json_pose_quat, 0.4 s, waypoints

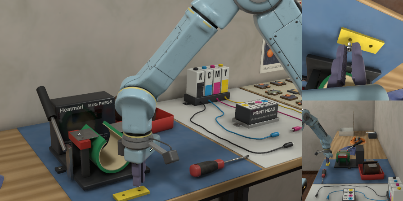R 331 373 37, 0 0 -100, -57 82 0, 10. Camera -409 760 497, 83 -47 -31, -49 -87 0
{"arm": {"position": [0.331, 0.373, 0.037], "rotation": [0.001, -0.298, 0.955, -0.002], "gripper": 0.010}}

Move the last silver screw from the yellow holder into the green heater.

{"arm": {"position": [0.356, 0.360, 0.108], "rotation": [0.000, -0.547, 0.837, 0.000], "gripper": 0.000}}
